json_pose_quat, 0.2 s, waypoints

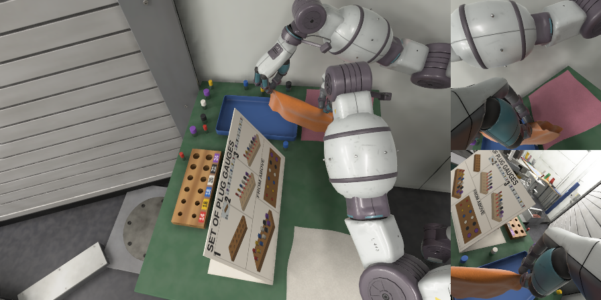R 765 -282 195, 8 -11 -99, 74 68 -1, 0, tips 21 51 151, 31 67 155, 6 62 152. L 580 -232 195, 13 3 -99, -18 98 1, 0, tips 22 -51 151, 29 -69 153, 6 -64 153. Base. Camera 595 403 945, 27 -47 -84, -94 -30 -14
{"right": {"position": [0.765, -0.282, 0.195], "rotation": [0.058, 0.401, 0.914, -0.032], "gripper": 0.000, "thumb": [0.021, 0.051, 0.151], "index": [0.031, 0.067, 0.155], "middle": [0.006, 0.062, 0.152]}, "left": {"position": [0.580, -0.232, 0.195], "rotation": [0.064, -0.090, 0.994, 0.011], "gripper": 0.000, "thumb": [0.022, -0.051, 0.151], "index": [0.029, -0.069, 0.153], "middle": [0.006, -0.064, 0.153]}, "base": [0.000, 0.000, 0.000]}

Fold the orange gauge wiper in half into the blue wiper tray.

{"right": {"position": [0.760, -0.283, 0.199], "rotation": [0.061, 0.401, 0.913, -0.032], "thumb": [0.024, 0.065, 0.147], "index": [0.030, 0.055, 0.150], "middle": [0.006, 0.061, 0.152]}, "left": {"position": [0.575, -0.232, 0.197], "rotation": [0.067, -0.090, 0.994, 0.010], "thumb": [0.023, -0.062, 0.147], "index": [0.029, -0.061, 0.151], "middle": [0.007, -0.060, 0.151]}, "base": [0.000, 0.000, -0.002]}
